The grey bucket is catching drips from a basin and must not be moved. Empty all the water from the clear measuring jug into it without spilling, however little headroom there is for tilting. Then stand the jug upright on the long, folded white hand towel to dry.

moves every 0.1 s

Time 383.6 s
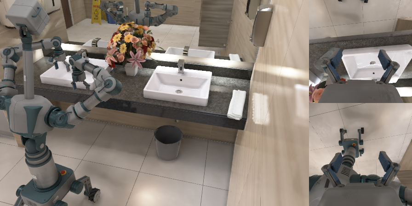C534 R380711601500600499593500462096e440675553 L329706667500600500407500538096e253666643

R499499499 L499499499
B501495502
B502484506
B503469511
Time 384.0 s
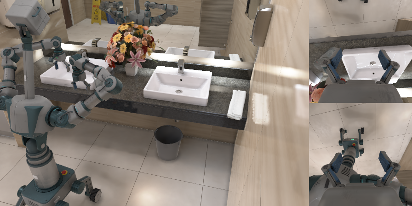C534 R381711601501600499593499463096e443675554 L330706667501600500407501536096e255666642

B505456515
B507447519
B507444520
B506448519
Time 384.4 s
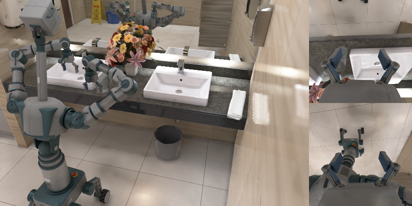C534 R403712598499600499595500468096e464676554 L348706661499600500405499531096e273665633

B506457516
B505469512
B502483506
hold
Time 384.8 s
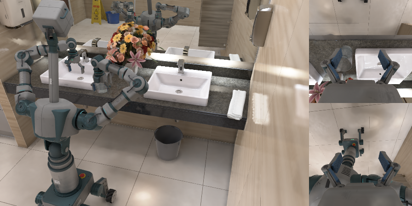C534 R414712598499600499596500471096e476674558 L357706659499600500404499528096e281666628

hold
R495497500
hold
hold
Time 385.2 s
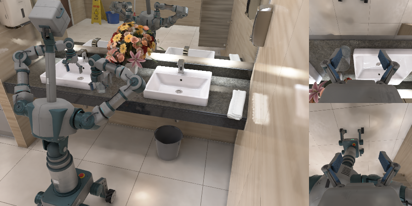C534 R410711599500600499596499471096e476674558 L354706659500600500404500528096e281666628

hold
hold
hold
hold
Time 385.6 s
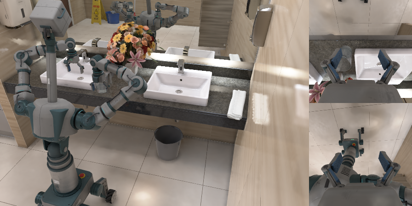C534 R412711598500600499596500471096e477675557 L355706659500600500404500528096e282666628

hold
R500500509503497501496 B500500500
R503502520506493501488
R506505530509490502500
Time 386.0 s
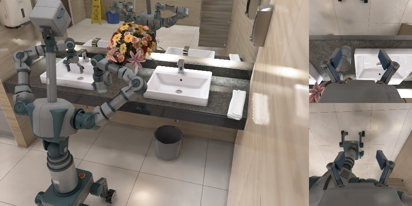C534 R413712604498600505598503478084e477676558 L355706659500600500404500528096e282666628

R506506537512488503492
R506506540513487503500e506515507
R507506540513487503491e506515506
R507507540514486503500e507517506
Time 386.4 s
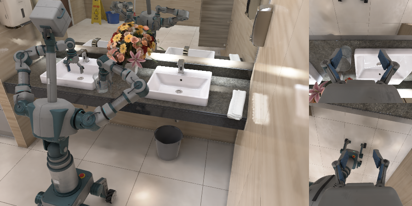C534 R416716622490597521599510499068e480683561 L355706659500600500404500528096e282666628

R507506540514486503491e507518506
R507506539513487503500e505517507
R506506540513487503492
R506506541514487503500
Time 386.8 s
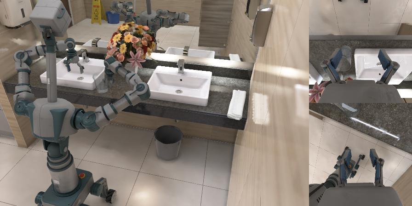C534 R419719640479591536597514522052e482690564 L355706659500600500404500528096e282666628

R507506540514487504492
R507506539514486504500
R506506540514486503492e501517510
R506506540514487503500
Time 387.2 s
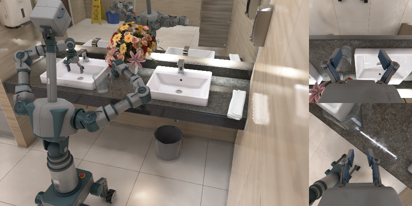C534 R422723659465581547589512544037e483698568 L355706659500600500404500528096e282665628

R506506539513487503495
R506507539513487503500
R506506540514487504500
R505505537513488504500
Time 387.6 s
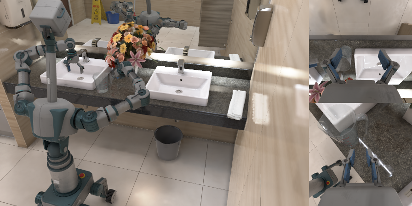C534 R425726676451569553577507563032e482707575 L355706659500600500404500528096e282665628

R504505532511490503500
R503503523508493502500e491512516
R502501515506495501500
R500499507
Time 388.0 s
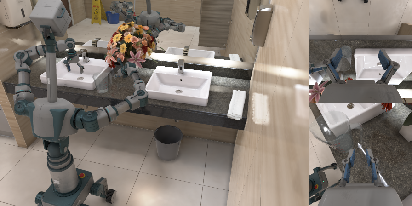C534 R426728686443562554570502571032e479712581 L355706659500600500404500528096e282665628

hold
R499498499501500500500
R499498499
hold
hold
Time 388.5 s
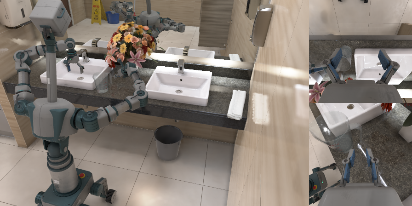C534 R426728686443562554570502571032e478713581 L355706659500600500404500528096e282665628

hold
R498497499
R498496498
hold
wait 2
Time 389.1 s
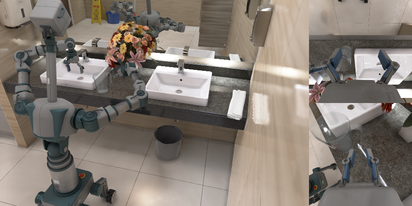C534 R426727686443562554570502571032e479713581 L355706659500600500404500528096e282665628

R493504505502499503500
R486510512504499506497
R479516520506498508500
R475518525508498510500
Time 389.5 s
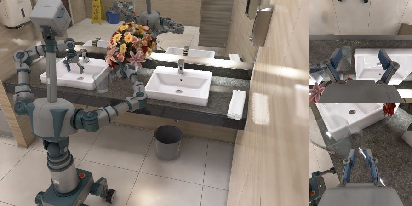C534 R421732691437554556568503573029e476718585 L355706659500600500404500528096e282665628

R475516524507499509500
R477512520505499506500e483517517
R479506516504500504500
R482503514503500502500
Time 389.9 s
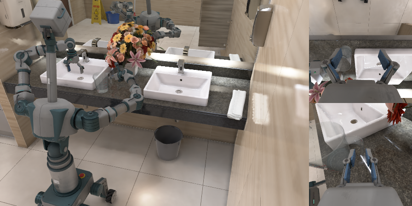C534 R411738701431543559567505574029e469726592 L355706659500600500404500528096e282666628

R485502511502500501500
R488501508
R493499504
hold
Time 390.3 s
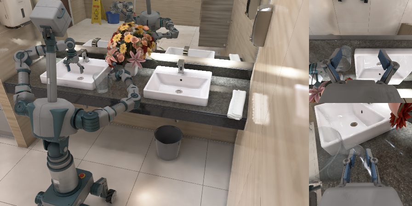C534 R406739705431541559566504575029e465728596 L355706659500600500404500528096e282666628

hold
R500498498500500500471
hold
hold
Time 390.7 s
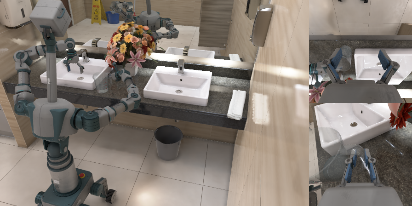C534 R407739705431541559566504575013e465728596 L355706659500600500404500528096e282666628

hold
R499498499
hold
hold
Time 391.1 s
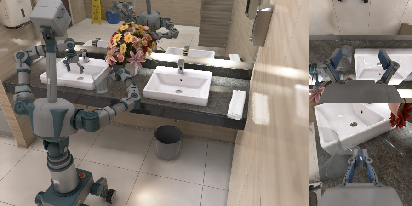C534 R406739705431541559566504575008e465728596 L355706659500600500404500528096e282666628

hold
R498491494500500501500 L497499506500504500500
R497484487 L494499514500509500500
R496478479499501501500 L490500522500514500500
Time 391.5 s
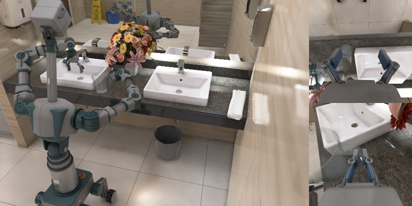C534 R406736703431541560567504575008e467726595 L354706662500600500406500535096e282667629

R495477472498502502500e516486485 L488500527501517500500
R495484464499503502500e521486478 L488500530501518500500
R497491458499503501500 L488500531500518500500
R497495455499504501500 L488501530500518500500
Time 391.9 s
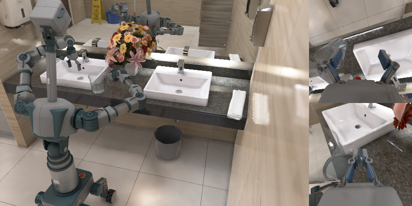C534 R404731688434540563570505571008e477720584 L349707676500600499419500558096e283672633

R497496455499504501500 L488501530501518500500
R496496455499504501500e517487472 L487502528501518500500e509509507
R496497455498504500500e514487473 L486505525501518500500
R497500455498504500500e514493471 L485508521501518500500
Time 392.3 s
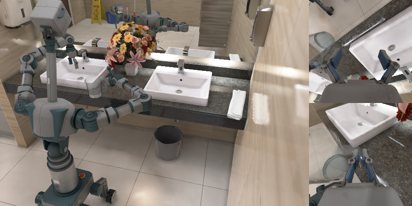C534 R403730669439540568576505565008e486713569 L343708688500600499438501578096e285676636

R500506457499505501500e513501471 L484513517501518500500
R504515462499506501500 L482518510502518500500
R507525467499506501500 L481525502501518500500
R510532475499505501500 L479532493500517500500
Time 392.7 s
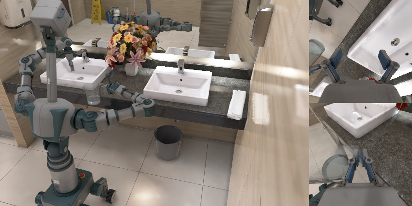C534 R405737652446540574582505558008e492717556 L335717693500600500462500593096e279682638

R512536481499505501500 L478538484500515500500
R513538485499505501500 L478540476500512500500e463518495
R513538486498505501500 L480539471500510500500e465516492
R514538486498505501500 L482538469500509500500e468518492
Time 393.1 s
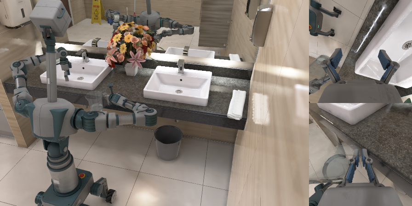C534 R412754646452540578586505551008e494727547 L326735684500600500482500598096e262689636

R514538486498505501500 L483538469499508500500e471519492
R514538486499505502500 L483538469499508500500e473519491
R514538485499505501500 L482539469499508500500e476519491
R514538486499505501500 L482539470499508500500
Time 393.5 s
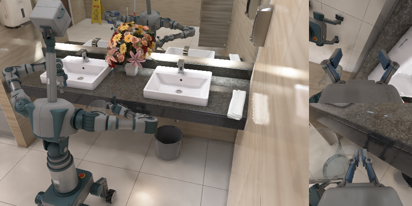C534 R418772640458541581590506543008e494735538 L319753670500600500495500600096e249698631

R514537486499505501500 L482538469499508500500
R514538485499505501500 L482539468499508500500
R515538486499505501500 L483538469500508500500
R515538486499505501500e495516488 L483538470500508500500
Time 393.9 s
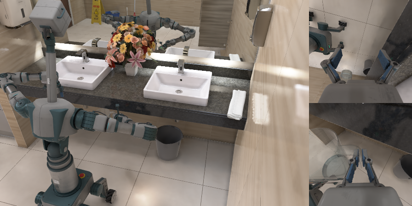C534 R425789635465541584593507536008e493743530 L311771657500600500507500600096e238707625

R515538486499505500500e495515489 L483539470499508500500
R514538486499505500500e494517489 L483539470499508500500
R514538486500506501500e493519489 L483538469500508500500
R515537486500506501500e492519489 L483538469500508500500
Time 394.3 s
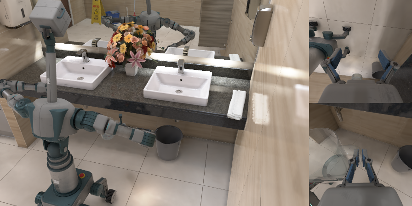C534 R432807629472541587596506528008e490750524 L304789644500600500520500598096e231716618

R515537486499505501500e491519489 L483539469500508500500
R515538486499505501500e490520489 L482539469500508500500
R514538485499505501500e488521490 L482538469500508500500
R515537485499506501500e488520490 L483538470500508500500e490518483
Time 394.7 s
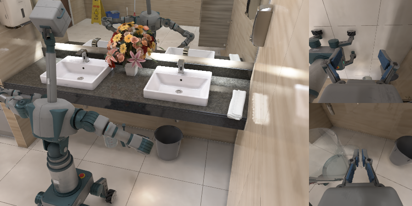C534 R438824624479541589598506520008e486759518 L296807630500600500532500595096e225723610

R515537486500506501500e487520492 L483538470500508500500
R515537487500505501500e487521494 L483539469500507500500
R514535487499505501500e487519496 L484537470501507499500
R513532488499505501500e489516498 L484535472500507500500e496512490
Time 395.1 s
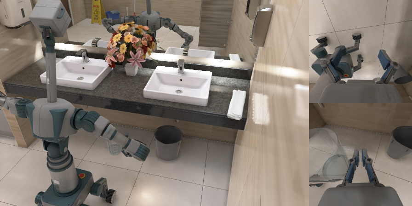C534 R445842618486541590599506512008e480768515 L289824617500600500543500590096e222729604

R511525490499504501500e491514500 L485530475500507500500
R507519492499503501500e493510501 L489523481500505500500
R505511495e495507502 L494514488500503500500
R502504497500501501500e498503502 L497506493
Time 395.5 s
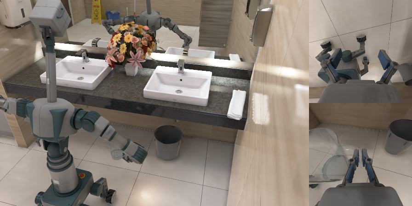C534 R449851615491541591600506508008e477772514 L285835608500600500550500586096e221732602

hold
hold
hold
hold
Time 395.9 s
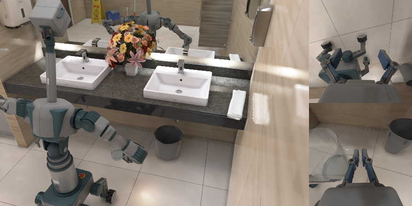C534 R449852615491541591600506507008e477772514 L284836608500600500550501586096e221732602

hold
R501497500 L500498499
hold
hold
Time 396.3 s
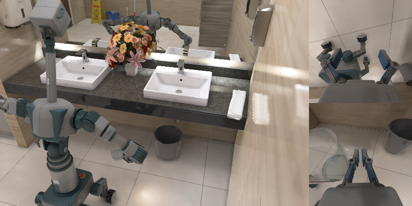C534 R449852615491541591600506507008e477772515 L284836608500600499550501586096e221732602

hold
R499501499 L499501499e499504498
R499509498500501502500e495514495 L499508497e498514495
R499518497e493523492 L499517497499500500500e498523496
